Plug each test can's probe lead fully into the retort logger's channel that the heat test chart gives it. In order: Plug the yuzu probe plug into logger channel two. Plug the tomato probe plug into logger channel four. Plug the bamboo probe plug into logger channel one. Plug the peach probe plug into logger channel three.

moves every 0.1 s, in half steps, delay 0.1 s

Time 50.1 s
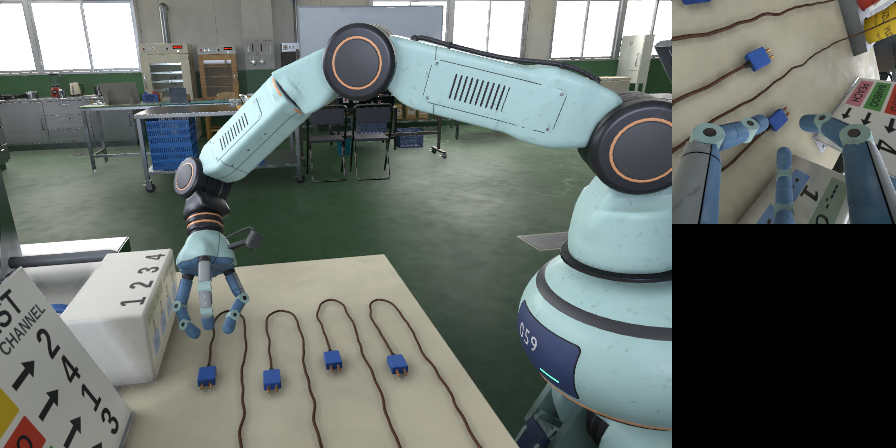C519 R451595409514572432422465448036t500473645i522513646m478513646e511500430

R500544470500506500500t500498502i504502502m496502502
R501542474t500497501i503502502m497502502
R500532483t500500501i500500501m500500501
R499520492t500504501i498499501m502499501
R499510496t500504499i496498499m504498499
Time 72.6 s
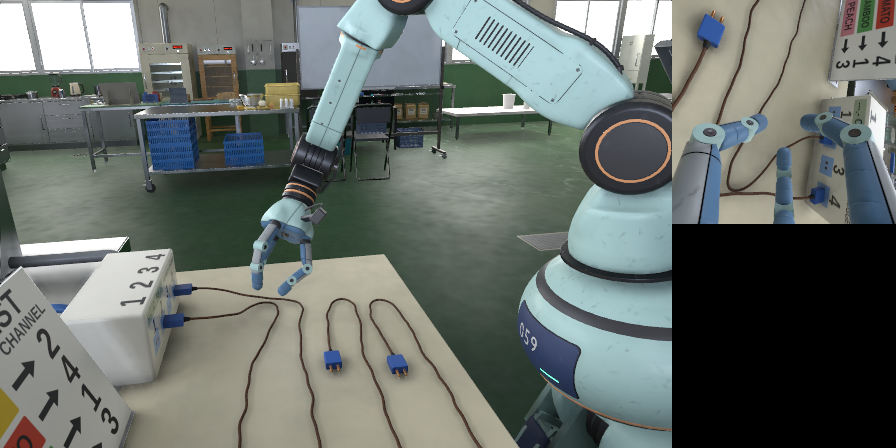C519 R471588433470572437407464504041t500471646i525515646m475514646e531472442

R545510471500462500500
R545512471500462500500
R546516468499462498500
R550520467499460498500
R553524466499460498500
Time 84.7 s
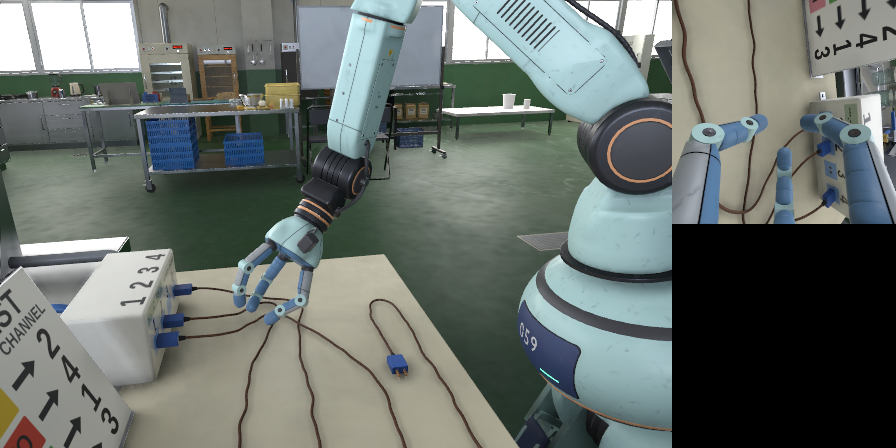C519 R470587412447572455416465542041t500471646i524514646m475515646e533462426

R558504502499462498500
R556504503499462498500
R559506504499462498500
R558508502499462498500
R558508502499462498500
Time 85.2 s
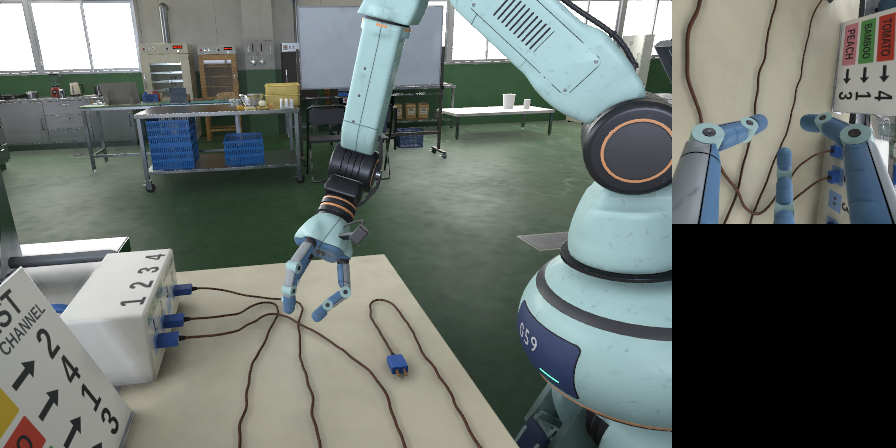C519 R487588413466572439407465510041t500471646i524515646m475515646e535462432

R560512501500460500500
R563514503500460500500
R563518503499462498500
R565520504501462497500
R571524502502462499500
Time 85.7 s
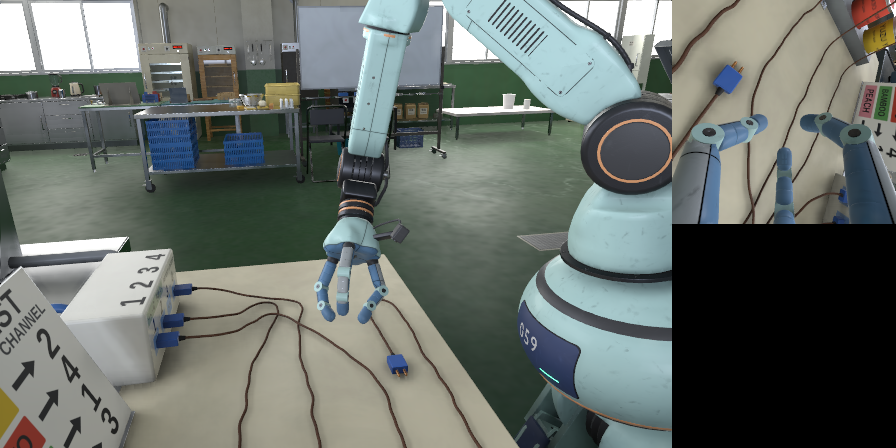C519 R504591413489572431409465477041t500471646i524515646m475515646e534464437

R573528501500462500500
R562528501499470498500
R548524502501478497500
R526512501502488499500
hold
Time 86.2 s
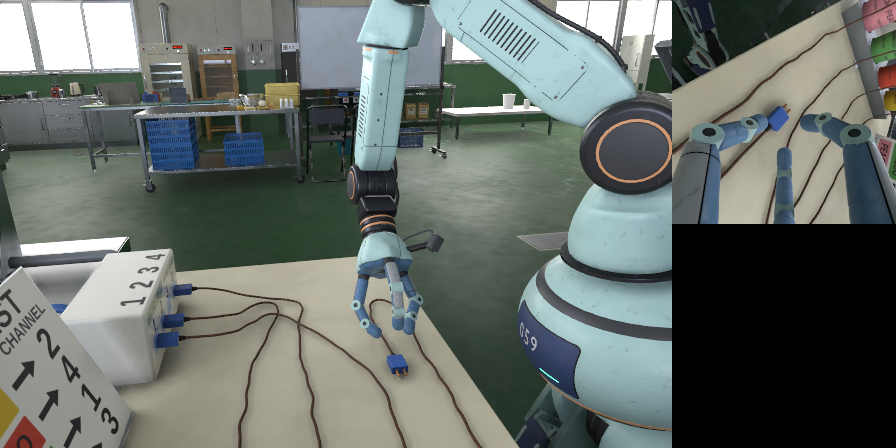C519 R522598413510572431420465452041t500471646i524515646m475515646e532469440

hold
hold
R495514487t500501500i498498499m502498499
R490526474t500505498i492495497m508495497
R491530469t500501500i497498500m502498500
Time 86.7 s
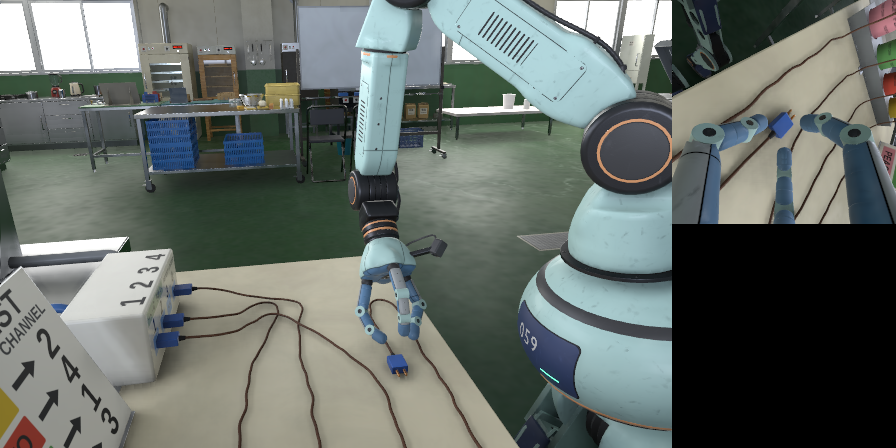C519 R523601411511572432421465450039t500472646i524514646m476514646e531470439

R495530474500502500500t500505499i493496498m506496498
R498524484t500499501i501501501m499501501
R499514492t500504499i495497498m505497498
R499508496t500508497i491494496m510494496
R499506498t500512496i486492493m515491493
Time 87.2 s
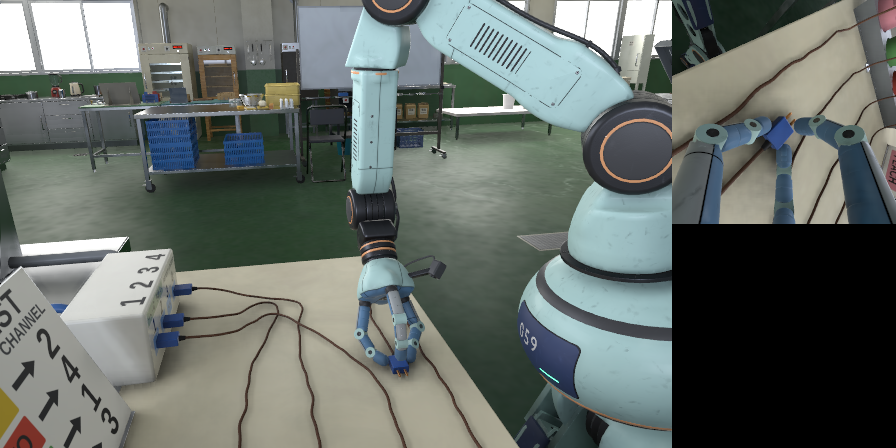C519 R522606406511572431420465451027t500477645i517510644m482511644e526475437

Rt500509497
Rt500509497i493496497m511489494
R498502501t500510497m509487495
Rm507486495
R498494501m507485494
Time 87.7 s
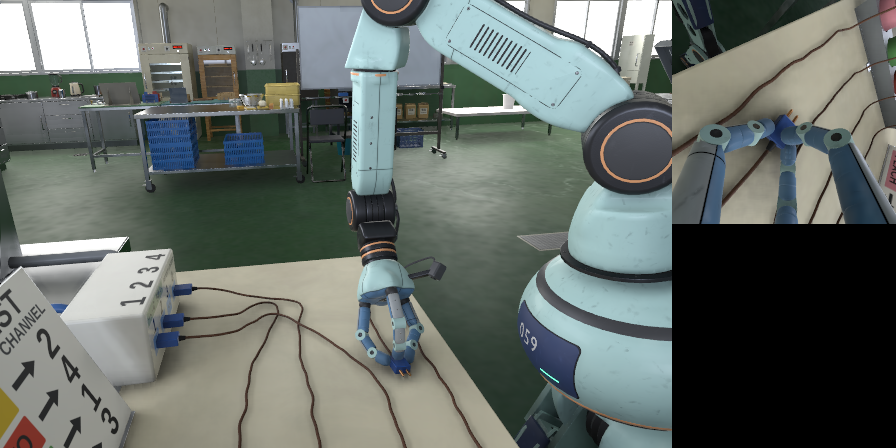C519 R522607406511572432420466451013t500480644i504502638m488513644e525476437

R497482499
R499464498t500509496i502501502m505486495
R502456499t500505498i507504504m500490498
R503470501t500504498i508505505m498491499
R500490500
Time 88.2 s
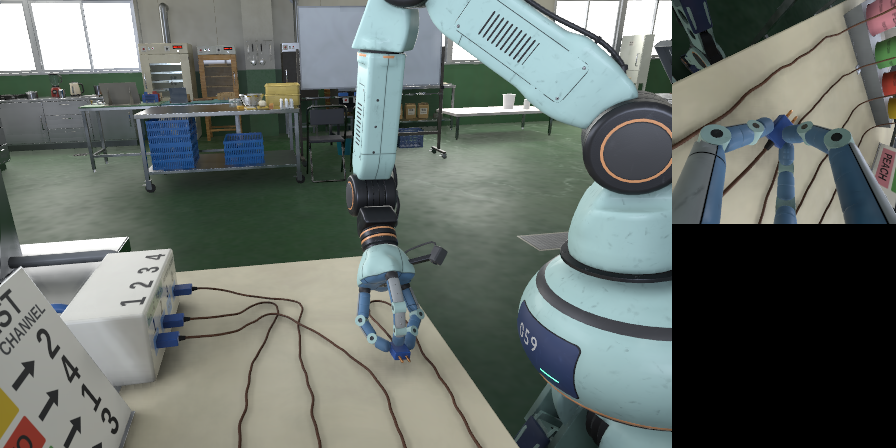C519 R522599406511572432420465451017t500478646i507504641m485511645e529470436

Rm502493498
hold
R496498501
R480486509500508500500
R462472518500518500500
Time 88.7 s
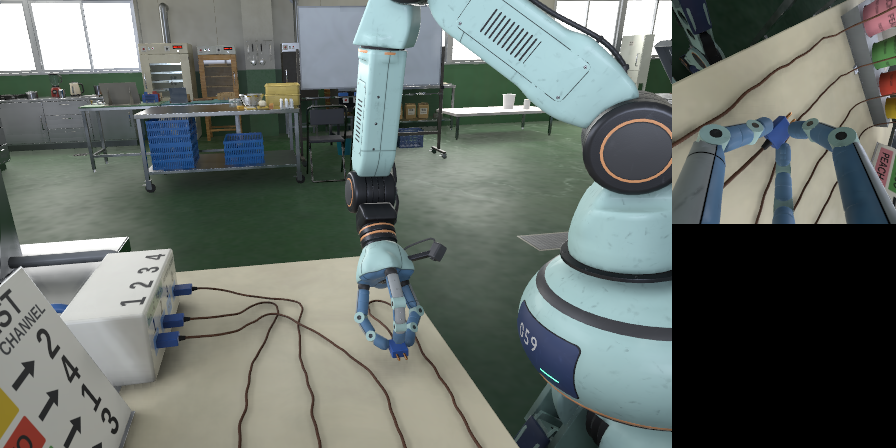C519 R521598406510572431420465452022t500478645i512507644m482509646e530469435

R446466526500526500500
R436468530500534500500t500504499m505494498
R434476530499536503500
R438482529499536503500
R440486528501538502500t500506498i498499499m507494496
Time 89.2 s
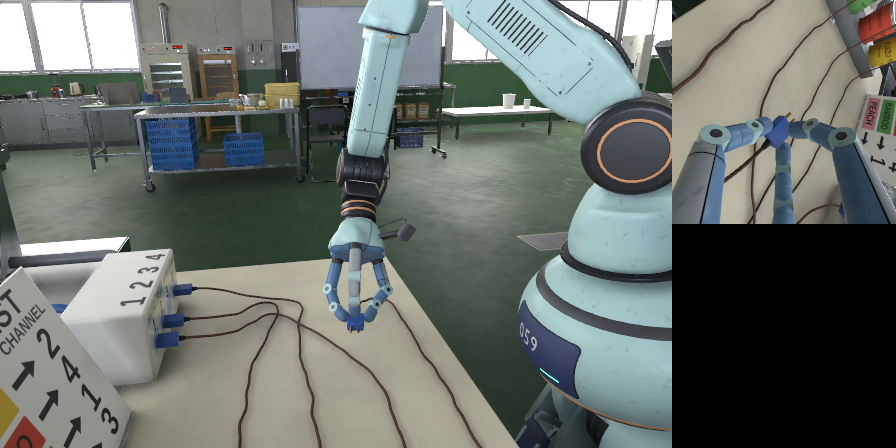C519 R505591414491572431410465476022t500477646i512507644m482509646e534464436

R442488528501538502500t500505498i500499500m505495497
R446492526501536502500t500506498i499499499m506494496
R446494526501538502500t500507497i498499499m506493496
R445494524499538503500t500506498i499500500m505494497
R447496524499536503500t500507497i498499499m506493496
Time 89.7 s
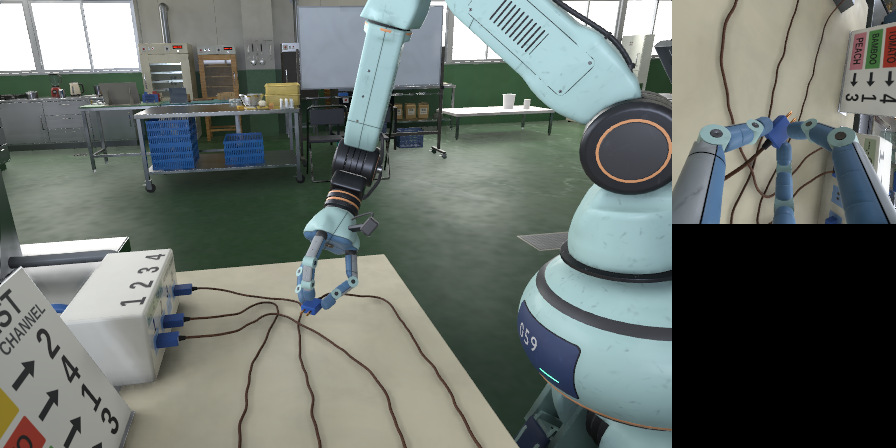C519 R488588421467572439407464509020t500478646i510506643m483510645e536463437

R448498526501536502500t500508496i497498498m508491495
R448498526500536500500t500510496i496497497m509490494
R447500524500536500500t500511495i495497497m511489493
R447502524501538502500t500512495i495497497m512488492
R445502524501538502500
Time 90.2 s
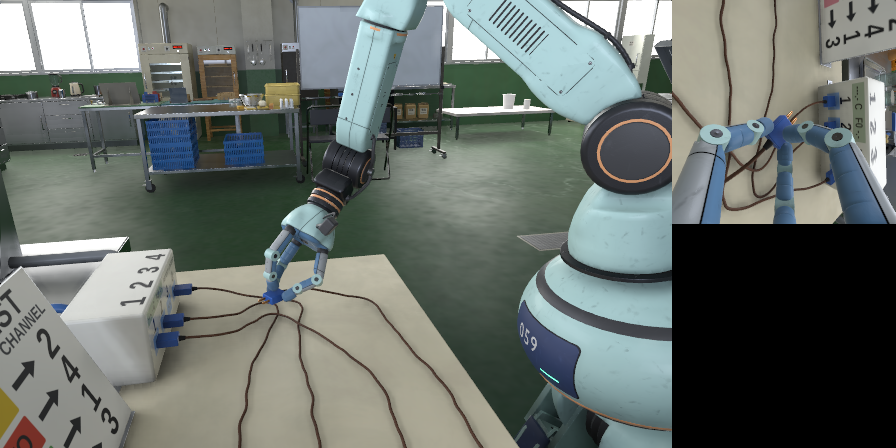C519 R473588429448572453415464539015t500478645i506503640m485511645e535464436

R442502523501536502500t500513495i497499499m511486493
R439504525501536502500
R435508526501538502500
R430512525501538502500
R428516524503536501500m510484492
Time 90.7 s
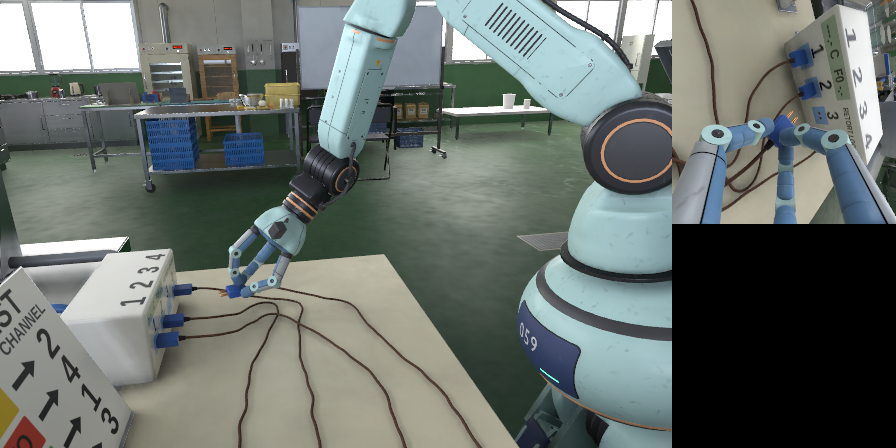C519 R456589437434571474434463566012t500479645i502502638m486511645e531466433

R436520517503530501500
R447522513501524502500
R460522508500516500500
R474518503
R485512501t501511496i503501502m507485494
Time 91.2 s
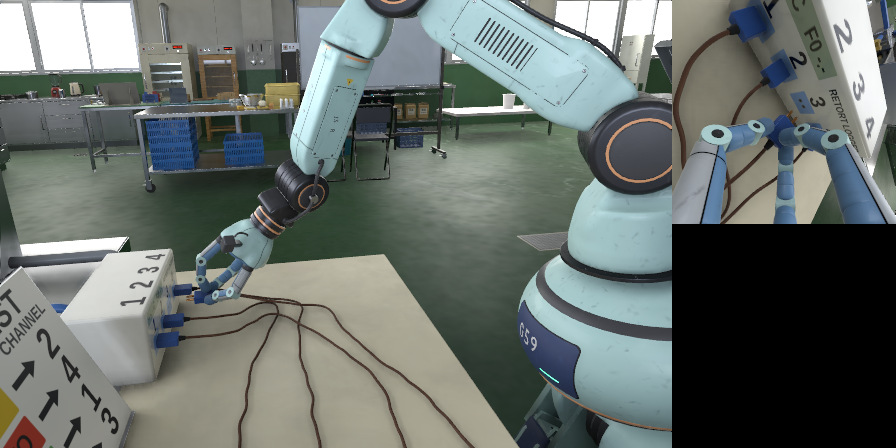C519 R441595441431571489450463579012t500479646i502502638m485511645e524474430

R492508501t501507497i507504504m502489497
R497504499501502502500t501506498i509505505m501492498
hold
R500500500t501506498i503502502
Ri501500500
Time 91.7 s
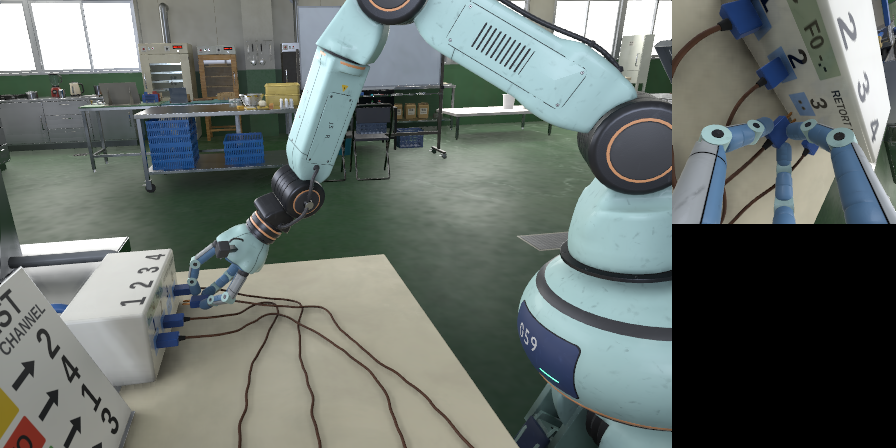C519 R440596441430571490451463579020t500478646i510506643m482510646e523476430

R497500499500498500500
R486502497
R477502496498498501500
R475502494
R480502497
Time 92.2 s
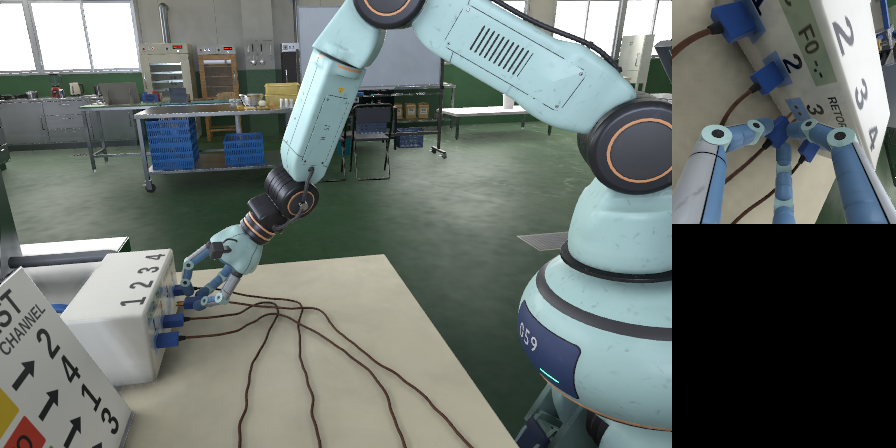C519 R436597441430570489450463578020t500478646i511506643m482510646e522477430

R482500498
R484498497
R490500497
Ri499500500m507493497
Rt501507497i497499499m509492496
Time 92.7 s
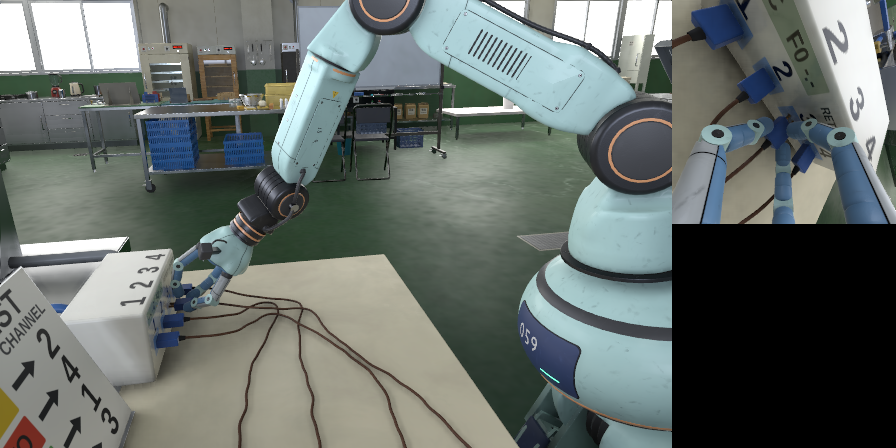C519 R433597440430570489450463578020t500478646i511506643m481509646e520479429

Rt501509496i496498498m511491494
Rt500513494i492495495m515489491
R494500500t500521489i484491488m525484483
R491500499t500526486i480489484m530480477
R489502498i486492488m529478477
R486502497i493496496m530476476
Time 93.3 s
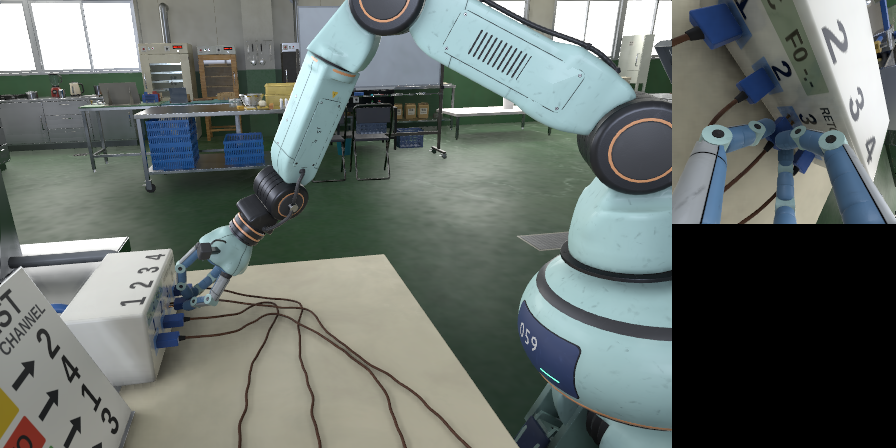C519 R433597440430571489450463579012t500481645i497498634m484512645e520479429

R486500497t500525486i497498499m530476475
R483500495i498499501m530476475
R480502497
R479502495i499500502m530475475
R482500496
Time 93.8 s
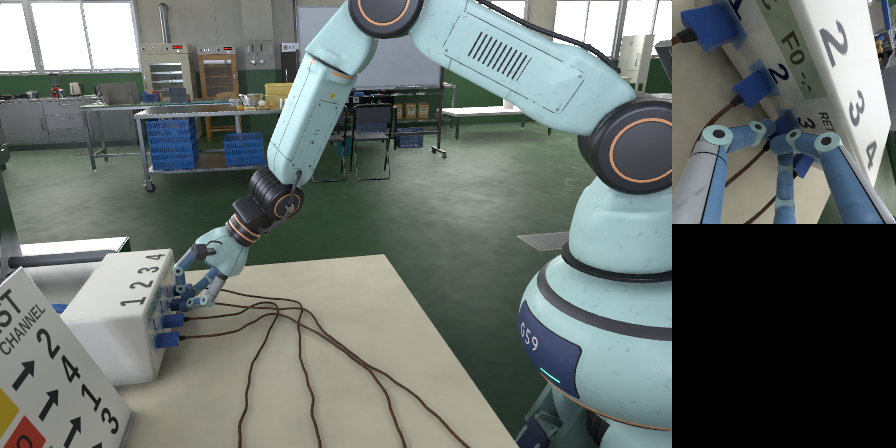C519 R431597440430571489450464579014t500481645i494497632m484511645e519480429

R484498497i496498498m531480477
R494498500
R503500501
R503500501
Ri495496496
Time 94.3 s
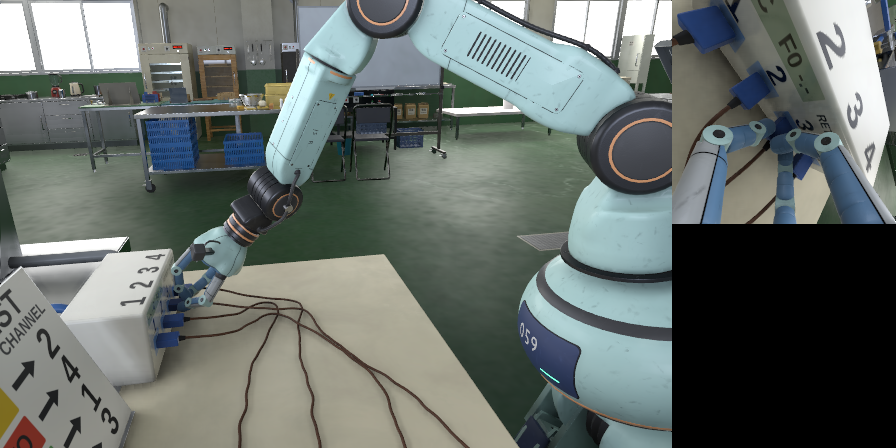C519 R431597439430571489450464579014t500481645i494497632m484512645e520480429

hold
R501498502500498500500
hold
hold
R500498500t500519490i495497496m524483483
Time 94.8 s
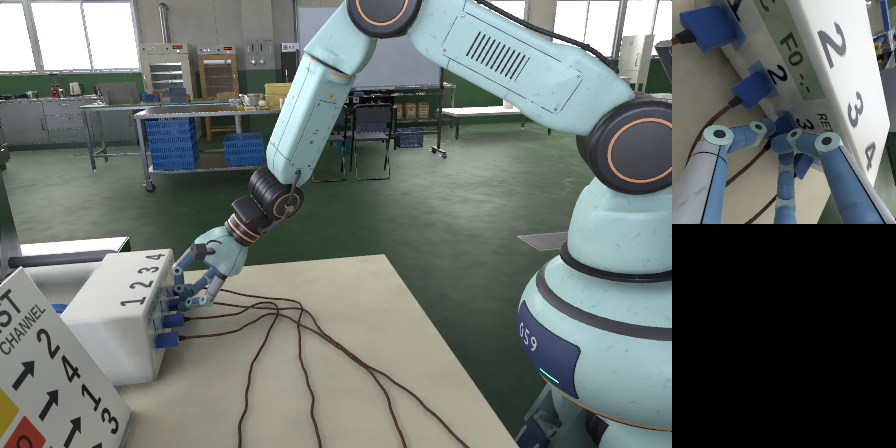C519 R431597440430571488450464578014t500481645i494497632m485512645e520480429

Rt500507497i498499499m509494496
Rt500499500i501500500m499500500
Rt500498500i502501501m498501500
R503498501
R507498502t500501499i501501500m501500499
R513498502t500499499i502501500m500500499
R518496504t500497500i503502501m498501500
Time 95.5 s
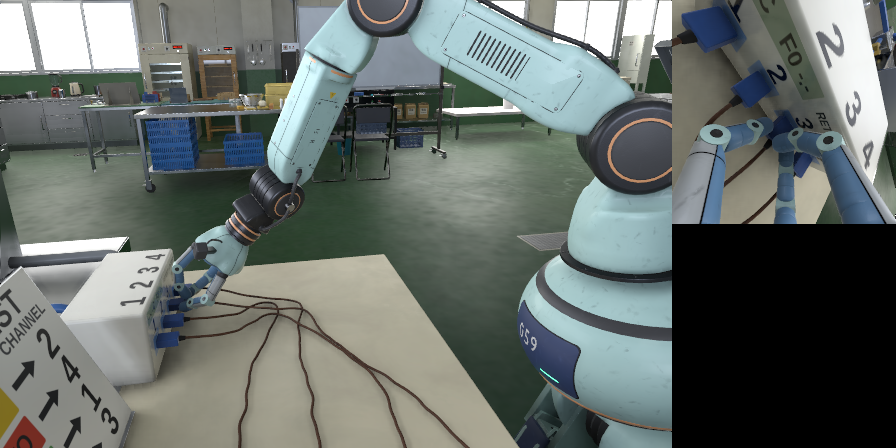C519 R431596440430571488450463578016t500478645i496498633m482514646e520479429

R527488505m497501500
R538478505t500494500i512507505m494502500
R550462507502500493500t500487501i526515510m487505501
R555450510503500484500i528516511
R548450508504500475500t500492501i523513508m491503501
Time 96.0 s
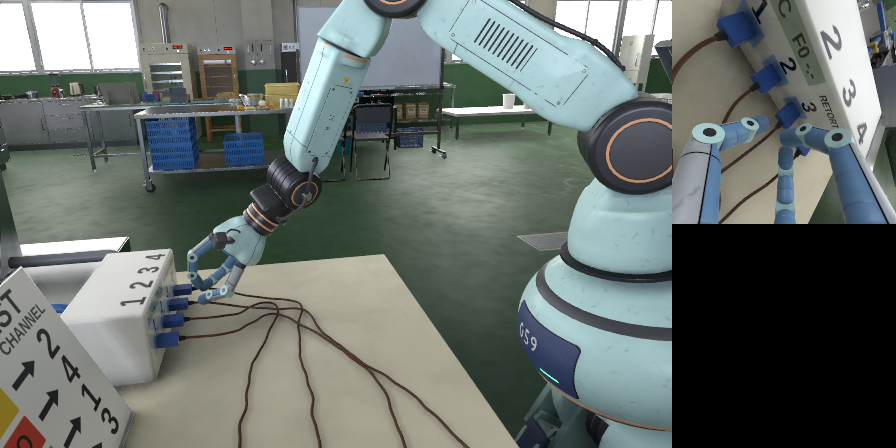C519 R440591441431572489449464578028t500471645i507505638m476516646e525472429

R538456505504500471500i514507504
R529460504505500473500i507504502
R525462506505500473500t500499500i504502501
R526464507506500475500
R524466508504500477500
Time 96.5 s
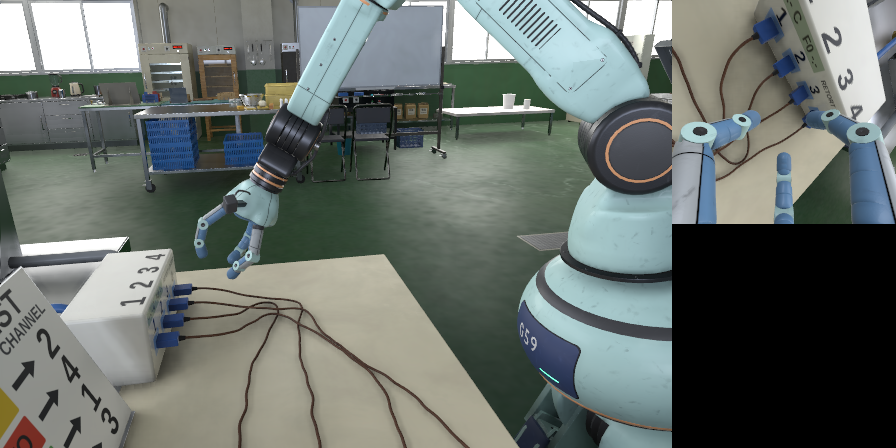C519 R451580442450586491442474577058t500463646i531518647m468519647e535460426

R521470505504502482500
R512482504
R503494501501500496500
hold
hold
